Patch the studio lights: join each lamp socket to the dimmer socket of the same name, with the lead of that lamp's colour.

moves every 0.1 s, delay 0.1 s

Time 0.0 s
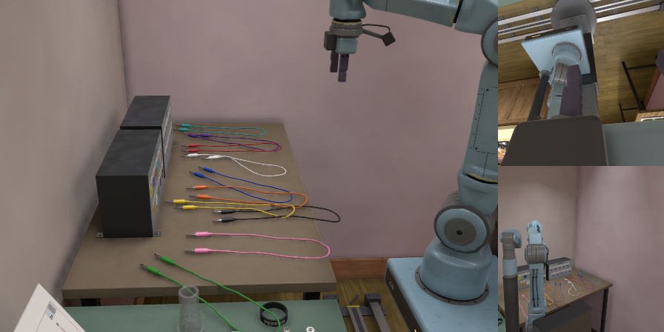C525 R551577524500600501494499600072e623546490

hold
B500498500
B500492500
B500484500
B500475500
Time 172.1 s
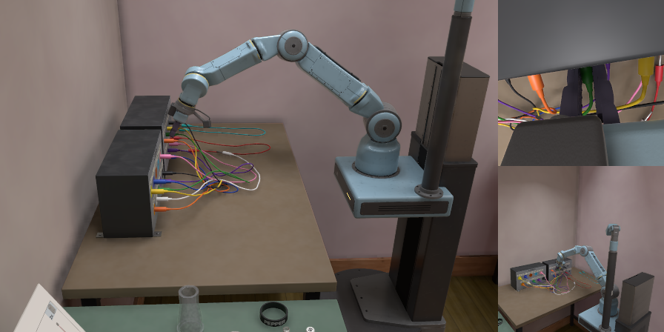C525 R436659643456590497494500600011e534586656

R487500499500498503500
hold
hold
R494500499
R500500499500498503510
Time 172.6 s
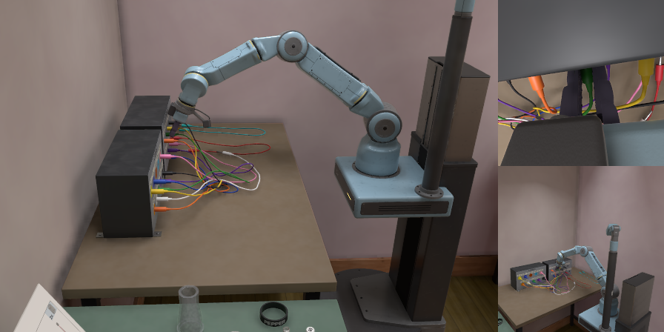C525 R436659643456590497493500600011e534586656

R500499499500499503508
hold
hold
hold
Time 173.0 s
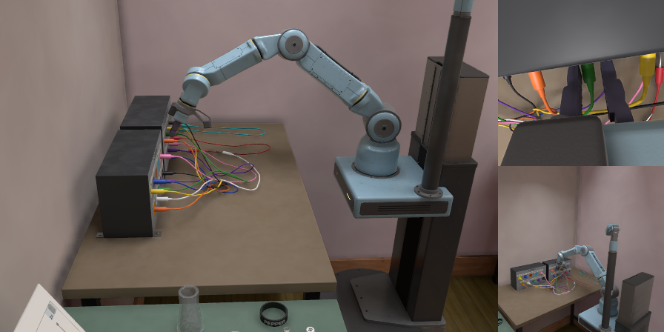C525 R435658643454589497493500600019e535584656

hold
hold
R505491499
R511482500
R520477509
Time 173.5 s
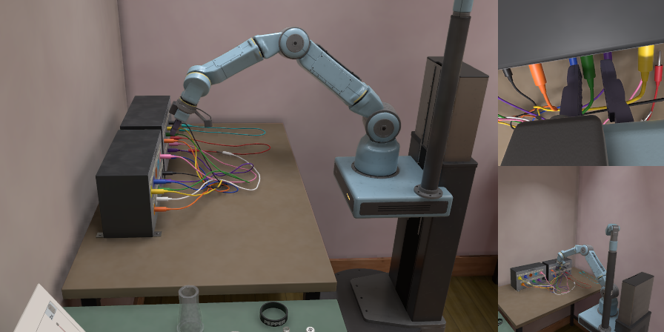C525 R437656642454589497492500600019e536583656

R526480520500500499500
R531487531500500498500
R532496537
R533500541500500498500
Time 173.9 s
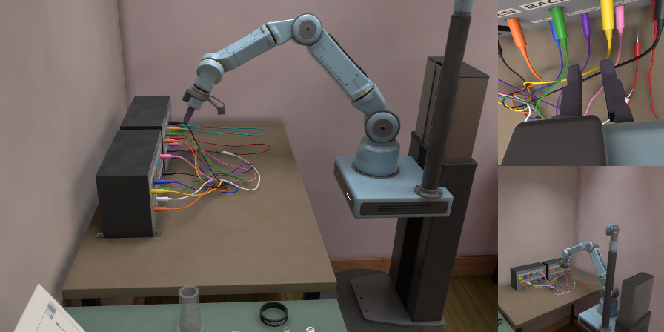C525 R449649652455589497493500600019e545573661

R533501541e525485527
R531503539500501499500
R527509538500501498500
R512521526
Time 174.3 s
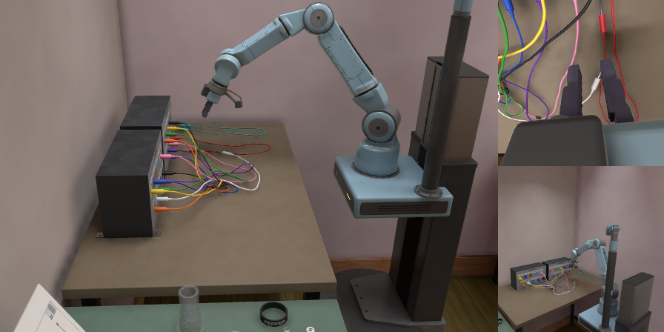C525 R464651672457590497494500600019e558566674

R496534514
R486539504
R484537500
R486530499
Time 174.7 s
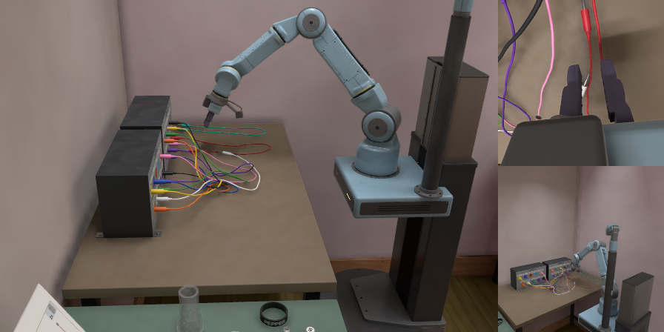C525 R461664675458590497493500600019e552571677

R490521500
R495510499
hold
hold
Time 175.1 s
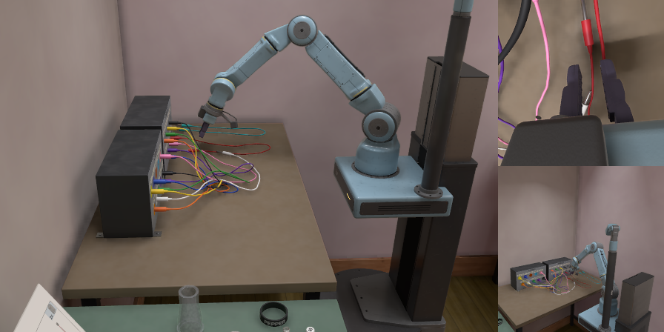C525 R457672675457590497493500600019e545577677

hold
R494503495
R488508490500501500500
R486517491
R487522496
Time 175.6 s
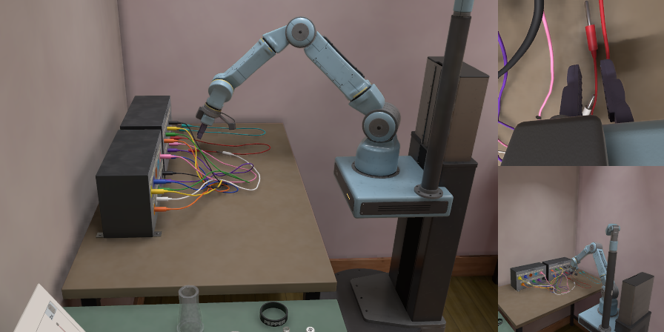C525 R455673673457590498494500600019e543579675

R490521501
R493516502
R497513505
R499511507
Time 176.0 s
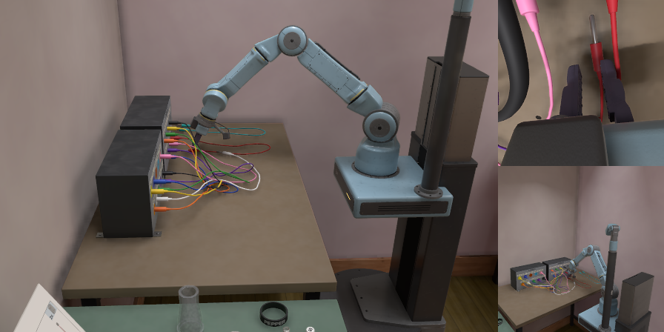C525 R450682672458590498494500600019e536587676

R500512506
R500511503500500500480
R500507502
R500503503
